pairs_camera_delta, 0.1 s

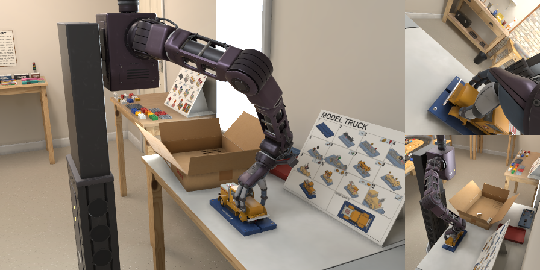R 142 196 1147, 6 96 28, -91 17 -38, 52, tips 12 7 105, 20 72 105, 5 72 105, -9 34 52, -18 33 48. Base. Camera 575, -1 -96 -28

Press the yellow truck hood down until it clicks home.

position x=+0 y=+0 z=+0 grip=+1 thumb thumb_x=+0 thumb_y=+0 thumb_z=+0 index index_x=+0 index_y=+0 index_z=+0 middle middle_x=+0 middle_y=+0 middle_z=+0 ring ring_x=+0 ring_y=+0 ring_z=+2 little little_x=+0 little_y=+0 little_z=+0
